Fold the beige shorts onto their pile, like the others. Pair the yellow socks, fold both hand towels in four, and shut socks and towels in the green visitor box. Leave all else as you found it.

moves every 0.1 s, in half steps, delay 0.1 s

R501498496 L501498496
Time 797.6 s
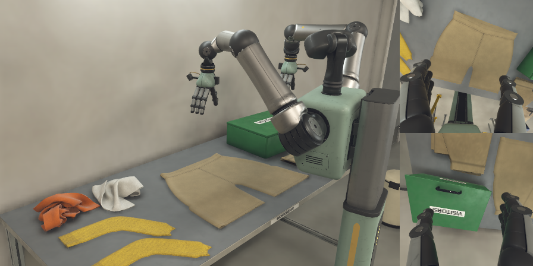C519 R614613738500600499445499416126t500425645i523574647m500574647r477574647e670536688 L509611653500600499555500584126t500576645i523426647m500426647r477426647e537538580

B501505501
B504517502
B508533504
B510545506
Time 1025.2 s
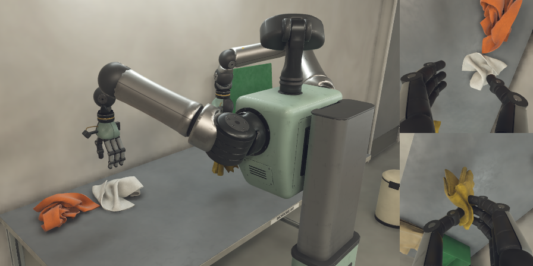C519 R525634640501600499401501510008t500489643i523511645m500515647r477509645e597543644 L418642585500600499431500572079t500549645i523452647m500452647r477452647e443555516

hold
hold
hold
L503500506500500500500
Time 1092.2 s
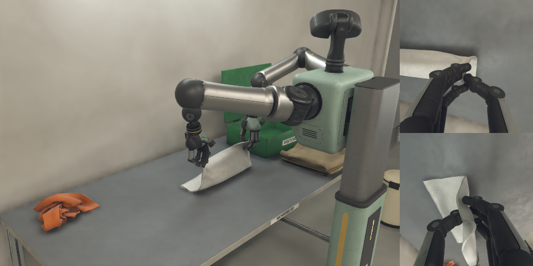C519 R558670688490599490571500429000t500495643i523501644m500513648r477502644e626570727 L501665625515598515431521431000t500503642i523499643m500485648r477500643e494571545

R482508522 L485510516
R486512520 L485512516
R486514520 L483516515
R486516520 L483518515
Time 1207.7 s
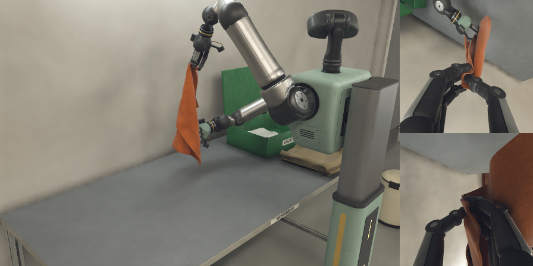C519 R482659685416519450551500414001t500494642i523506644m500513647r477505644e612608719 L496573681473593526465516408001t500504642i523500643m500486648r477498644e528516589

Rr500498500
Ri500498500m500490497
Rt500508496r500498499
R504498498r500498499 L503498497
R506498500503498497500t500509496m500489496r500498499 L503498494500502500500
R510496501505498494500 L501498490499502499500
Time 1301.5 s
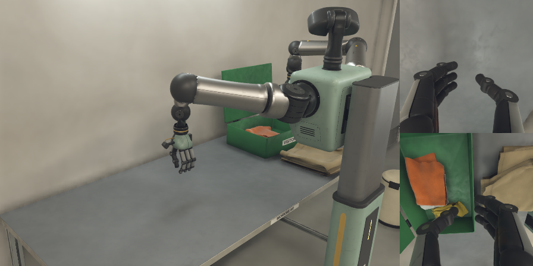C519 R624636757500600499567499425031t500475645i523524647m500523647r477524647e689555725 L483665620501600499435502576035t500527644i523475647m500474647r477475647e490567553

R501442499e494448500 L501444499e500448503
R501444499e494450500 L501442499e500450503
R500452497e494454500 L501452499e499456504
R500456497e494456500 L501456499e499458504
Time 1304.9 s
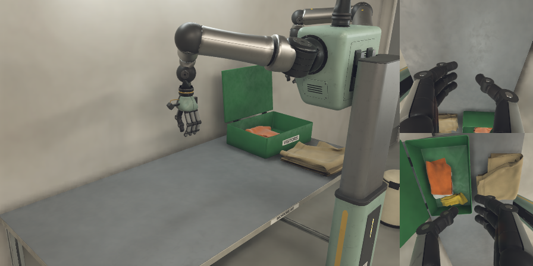C519 R624601757500600500567500425031t500475645i523524647m500523647r477524647e691517731 L489630630501600499437502578035t500527644i523475647m500474647r477475647e494531564

R468498481499496501500 B501487494
R470498480e469484504 B501487494
R468498476500498500500 B501487493
R465498473500496500500 B501486492
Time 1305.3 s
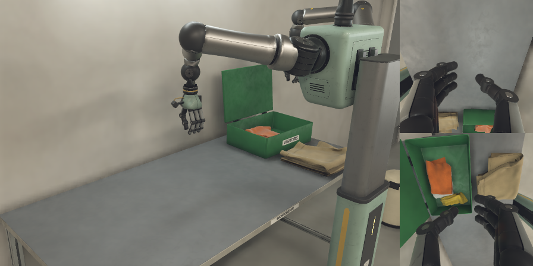C519 R623601757500600499567499425031t500475645i523524647m500523647r477524647e692514735 L493630637501600499439502579035t500527644i523475647m500474647r477475647e497531571

R465498473 B501485492
R465498476501498501500 B501485492
R464498474501496501500 B501484492
R462498473 B501484492
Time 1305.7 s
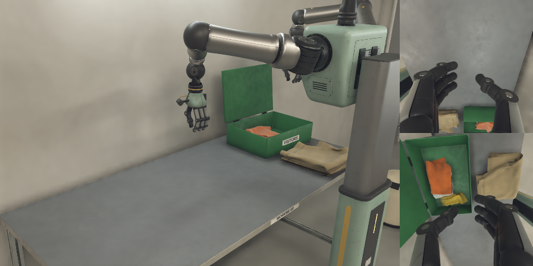C519 R623601757500600500567500425031t500475645i523524647m500523647r477524647e693513740 L499630645501600499440502580035t500527644i523475647m500474647r477475647e501531579

R460498473499496501500 B501483492
R460498473 B501483491
R458498472500496500500e455486501 B501483491
R459498470 B501483491
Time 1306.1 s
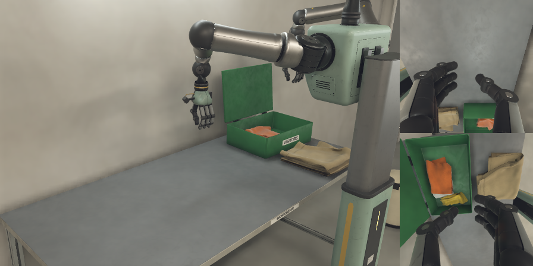C519 R623601757500600500567500425031t500475645i523524647m500523647r477524647e694511744 L505630654501600499443502582035t500527644i523475647m500474647r477475647e505531588

R459498470500496500500 B501483491
R459498470 B501483491
R458498472500496500500 B501483492
R458498472 B501482492
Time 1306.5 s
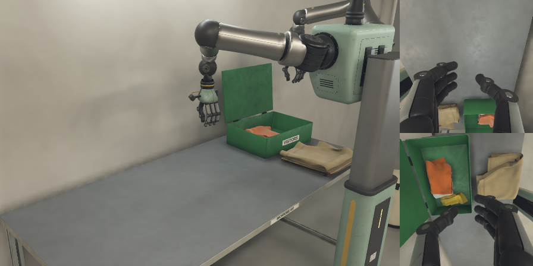C519 R623601756501600500567499425031t500475645i523524647m500523647r477524647e694509748 L511630663501600499445502583035t500527644i523475647m500474647r477475647e510531596

R457498470499496501500 B501482491
R461500472499496501500 B501483491
R461498472 B501483491
R461498472501496501500e455492493 B501483491
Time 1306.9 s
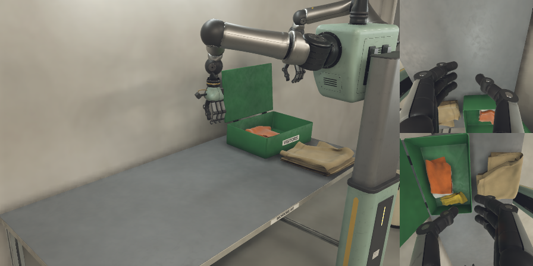C519 R623601756500600499567499426031t500475645i523524647m500523647r477524647e694509752 L518630671501600499447502585035t500527644i523475647m500474647r477475647e515531605

R461498472 B501484491
R462498473500496500500 B501484492
R462498473 B501484492
R465500476500498500500 B501485492
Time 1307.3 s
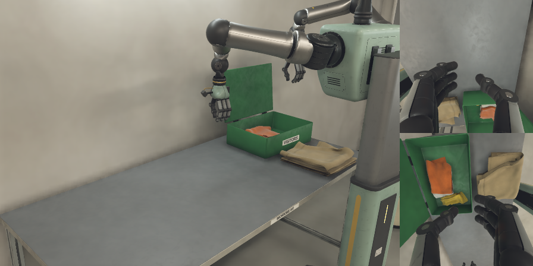C519 R622601756501600500567499426031t500475645i523524647m500523647r477524647e694507754 L525630679501600499449502586035t500527644i523475647m500474647r477475647e521531613

R467498477 B501485492
R467496477499496501500 B501486493
R470498477 B500486494
R470500477501496501500 B500487493
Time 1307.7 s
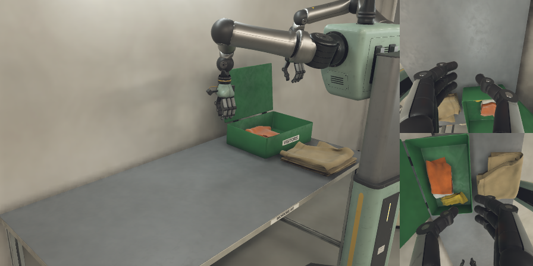C519 R622601756500600499567499426031t500475645i523524647m500523647r477524647e694507756 L531630686501600499451502587035t500527644i523475647m500474647r477475647e525531620

R471498478 B501487493
R474498481500498500500 B501489494
R474500481 B501489495
R477500484500498500500 B501490495
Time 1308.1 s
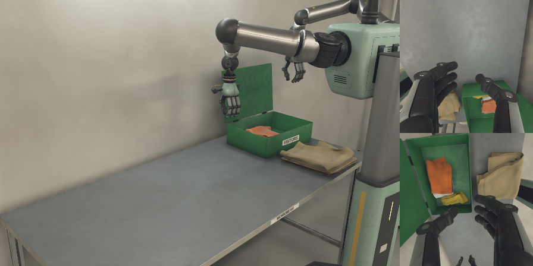C519 R622601756501600500567499426031t500475645i523524647m500523647r477524647e694507758 L537630692501600499453502588035t500527644i523475647m500474647r477475647e529531626

R480498484e476494491 B501491495
R484498485 B500492496
R484496485500498500500 B500492496
R485498486 B500493496
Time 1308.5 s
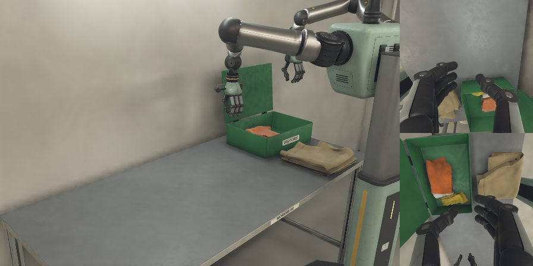C519 R622601756501600500566499425031t500475645i523524647m500523647r477524647e694506758 L540630696501600499454502589035t500527644i523475647m500474647r477475647e532531630

R487498491 B500494497
R490500493 B500495498
R493498493500498503500 B501496498
R497498494 B501497498
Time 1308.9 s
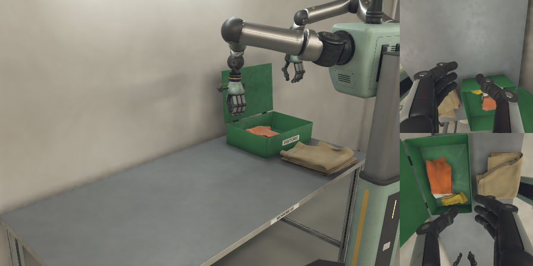C519 R622601756501600500566499425031t500475645i523524647m500523647r477524647e694507758 L543630699501600499455502589035t500527644i523475647m500474647r477475647e534531633

R498498496 B500498499
hold
hold
hold
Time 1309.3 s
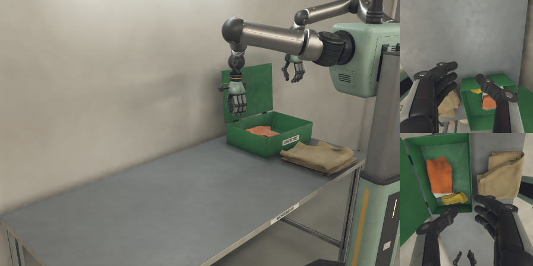C519 R622601756500600500567500425031t500475645i523524647m500523647r477524647e694507758 L544630700501600499455502589035t500527644i523475647m500474647r477475647e534531633

hold
hold
hold
hold
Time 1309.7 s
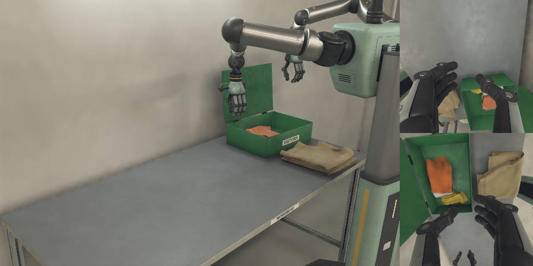C519 R622601756500600500567500425031t500475645i523524647m500523647r477524647e694507758 L544630700501600499455502589035t500527644i523475647m500474647r477475647e534531633

hold
hold
L503492503501498501500i500499500r500499500
L502486510503496503500t500501501m500499500
L502478518504494504500
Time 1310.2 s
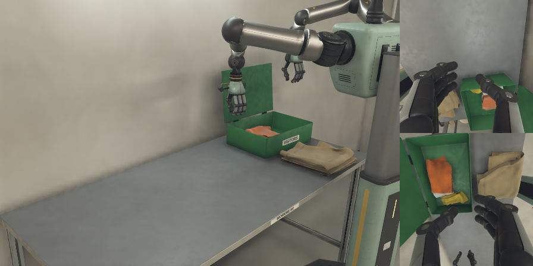C519 R622601756500600500567500425031t500475645i523524647m500523647r477524647e694507758 L544629700501600499454501589035t500527644i523474647m500474647r477475647e534531633

L502470527507494504500t500502500i500498500m500498500r500498500
L503460535507494504500m500499500
L501454542507492504500t500501500m500499500
L500448550509492505500t500501500m500499500
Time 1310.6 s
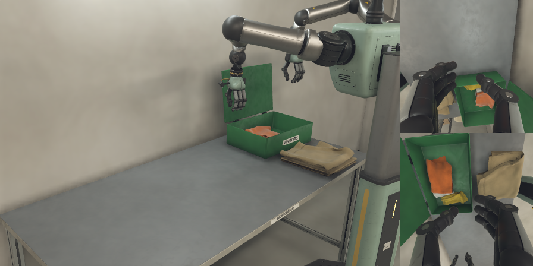C519 R622601756500600500567500425031t500475645i523524647m500523647r477524647e694507758 L543622707498600504450496587038t500529645i523473647m500473647r477473647e535528636

L500444555507492507500t500501500i500499500r500499500e514470538
L500440561507492507500t500501500m500499500e521452545
L499440562509492505500t500502500i500499500m500499500r500499500e524454545
L499440565510492507500i500499500m500499500r500499500e524464545
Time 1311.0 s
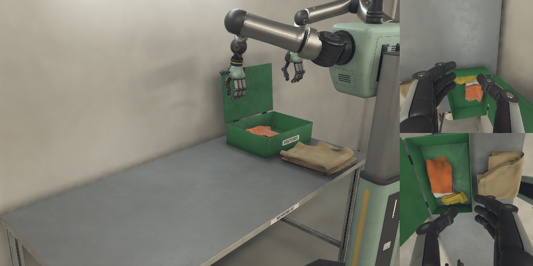C519 R622601756500600500567500425031t500475645i523524647m500523647r477524647e694507758 L542611720493599509445488583040t500529645i523472647m500472647r477472647e539519643

L502444565509490505500i500499500m500498500r500499500
L501446566509490505500t500501500i500499500r500499500
L501452566509492505500t500501500i500498500r500498500
L502456565509492505500t500501500m500499500
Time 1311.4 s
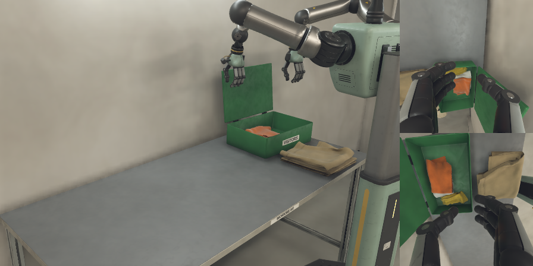C519 R622601756500600500567500425031t500475645i523524647m500523647r477524647e694507758 L541599734488598515440481578043t500531645i523471647m500470647r477471647e544514653

L502462562507492507500t500502500m500499500
L503472558507492507500
L504480554509494505500
L504486554509496505500
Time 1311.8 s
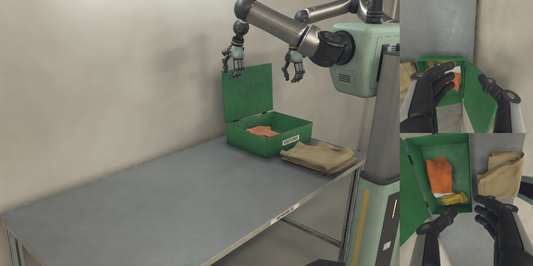C519 R622601756500600500567500425031t500475645i523524647m500523647r477524647e694507758 L541592748483597519437474573045t500532645i523470647m500470647r477470647e549512662

L504492554507498507500
L506494558506500505500
L506496561506500505500
L508496562507500507500
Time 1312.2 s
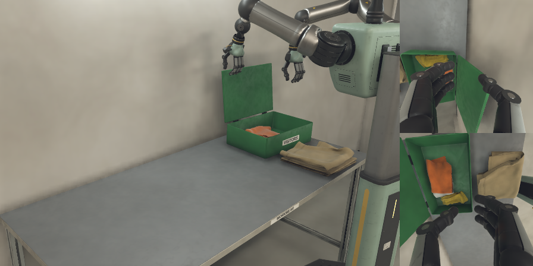C519 R622601756500600500567500425031t500475645i523524647m500523647r477524647e694507758 L541590761479595523437469571045t500532645i523470647m500470647r477470647e555513672

L509494561507500507500
L509494561506500505500
L507496556506500505500
L507496554507500504500
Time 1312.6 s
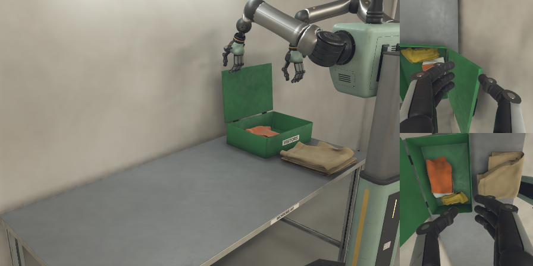C519 R622601756500600500567500425031t500475645i523524647m500523647r477524647e695507758 L542590774475593527438463569045t500533645i523470647m500470647r477470647e563515682

L507498548506500505500
L507498539506500505500
L507496531504500504500
L504496523504500504500
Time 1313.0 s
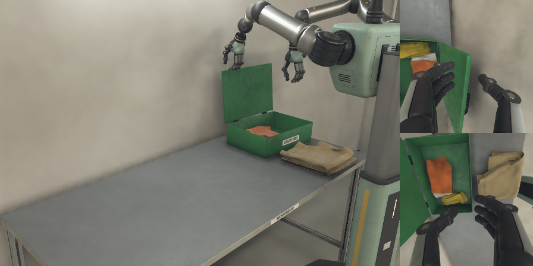C519 R622601756500600500567500425031t500475645i523524647m500523647r477524647e695507758 L543589785472591531439459568045t500533645i523470647m500470647r477470647e570517689

L502498513
L503498503503500503500
L503498497
hold
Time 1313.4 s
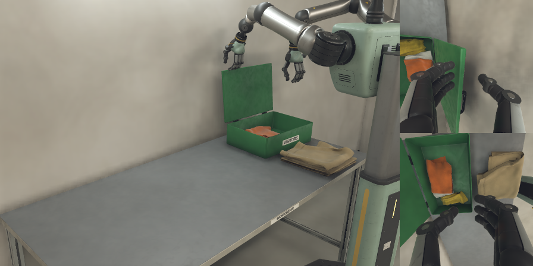C519 R622601756500600500567500425031t500475645i523524647m500523647r477524647e695507758 L543589788470590532440456567045t500533645i523470647m500470647r477470647e571518691

hold
hold
hold
L501498496
L501498493
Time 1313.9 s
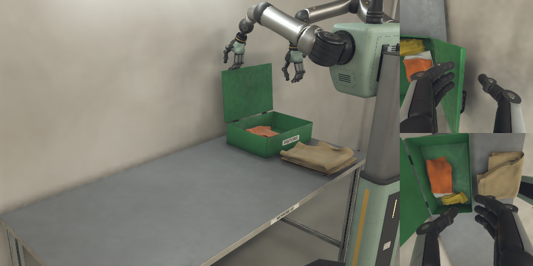C519 R622601756500600500567500425031t500475645i523524647m500523647r477524647e695507758 L543589788470590533440456567045t500533645i523470647m500470647r477470647e571518690

hold
hold
hold
hold
L501504499
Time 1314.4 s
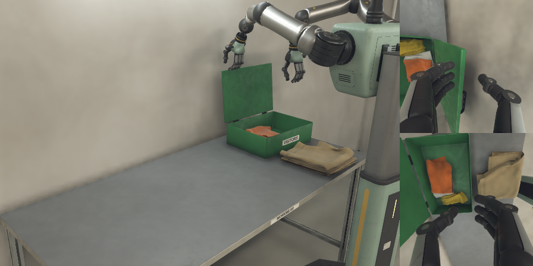C519 R622601756500600500567500425031t500475645i523524647m500523647r477524647e695507758 L543589788470590533440456567045t500533645i523470647m500470647r477470647e571518690

L500510500i500501500r500501500
L500516500t500499500
L500518500t500498500m500501500
L501522499t500497500i500502500m500502500r500502500
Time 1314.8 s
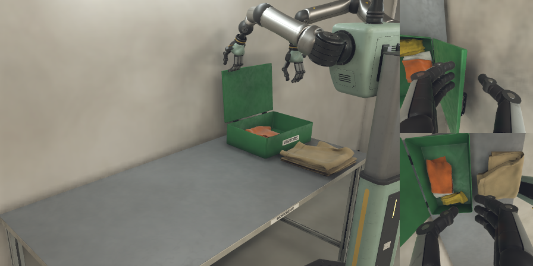C519 R622601756500600500567500425031t500475645i523524647m500523647r477524647e695507758 L543592788470590533440456567045t500532645i523470647m500470647r477470647e571520691

L503522497t500494499i500503499m500504499r500504499
L501524496t500499500i500501500m500501500r500501500
L501526496t500496499i500503499m500502499r500503499
L501528496t500500501i500501500m500501500r500501500
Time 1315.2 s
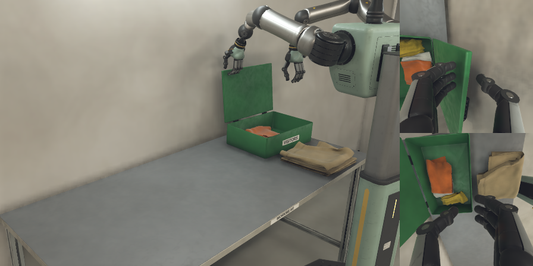C519 R622601756500600500567500425031t500475645i523524647m500523647r477524647e695507758 L543598788470590533440456567039t500529644i523472646m500472646r477472646e570523691

L501524496t500498500
L501518496t500494499i500503500m500503500r500503500e506510508
L503512497t500499500i500501500m500501500r500501500
hold
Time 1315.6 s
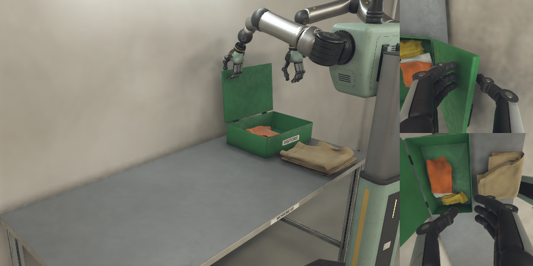C519 R622601756500600500567500425031t500475645i523524647m500523647r477524647e695507758 L542603789470590533441456567034t500525644i523474646m500474646r477475646e570524692

Lt500502501
Lt500500501i500501500m500501500r500501500
Lt500499500i500500501m500500501r500501500
Lt500494499i500502500m500502500r500502500
Lt500498500i500502500m500502500
Lt500498500i500501500m500501500r500501500
Lt500494498i500504499m500504499r500503499
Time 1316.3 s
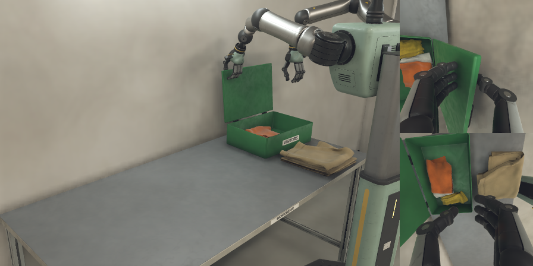C519 R622601756500600500567500425031t500475645i523524647m500523647r477524647e695507758 L543603789470590533440456567031t500524645i523476646m500476646r477476646e570524692

Lt500498500i500503500m500502500r500502500
Lt500499500i500501500m500500501r500500501
Lt500496499i500502500m500502500r500502500
Lt500490497i500505499m500505499r500505499
Lt500488496i500506498m500507498r500507498
